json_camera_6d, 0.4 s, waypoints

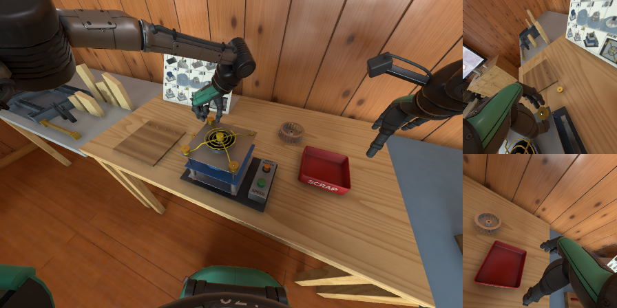R 351 -38 375, 1 66 75, 63 -59 51, 96, tips 15 -12 123, 21 106 124, 4 106 125, -13 107 122, -28 104 102. L -72 -123 526, 1 65 76, 95 23 -21, 33, tips 15 -22 125, 24 -70 125, 7 -70 125, -10 -41 60, -22 -40 55. Base. Head 4 41. Camera 481, -1 -66 -75
{"right": {"position": [0.351, -0.038, 0.375], "rotation": [-0.779, -0.467, 0.418, 0.627, -0.589, 0.510], "gripper": 0.096, "thumb": [0.015, -0.012, 0.123], "index": [0.021, 0.106, 0.124], "middle": [0.004, 0.106, 0.125], "ring": [-0.013, 0.107, 0.122], "little": [-0.028, 0.104, 0.102]}, "left": {"position": [-0.072, -0.123, 0.526], "rotation": [0.309, -0.726, 0.615, 0.951, 0.228, -0.208], "gripper": 0.033, "thumb": [0.015, -0.022, 0.125], "index": [0.024, -0.070, 0.125], "middle": [0.007, -0.070, 0.125], "ring": [-0.010, -0.041, 0.060], "little": [-0.022, -0.040, 0.055]}, "base": [0.000, 0.000, 0.000], "head": [0.070, 0.717]}

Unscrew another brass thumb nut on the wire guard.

{"right": {"position": [0.351, -0.038, 0.375], "rotation": [-0.779, -0.466, 0.419, 0.627, -0.589, 0.510], "gripper": 0.096, "thumb": [0.015, -0.012, 0.123], "index": [0.021, 0.106, 0.124], "middle": [0.004, 0.106, 0.125], "ring": [-0.013, 0.107, 0.122], "little": [-0.028, 0.104, 0.102]}, "left": {"position": [-0.071, -0.123, 0.526], "rotation": [0.929, -0.288, 0.231, 0.369, 0.701, -0.610], "gripper": 0.033, "thumb": [0.015, -0.022, 0.125], "index": [0.024, -0.071, 0.125], "middle": [0.007, -0.070, 0.125], "ring": [-0.010, -0.041, 0.065], "little": [-0.022, -0.040, 0.058]}, "base": [0.000, 0.000, 0.000], "head": [0.070, 0.716]}
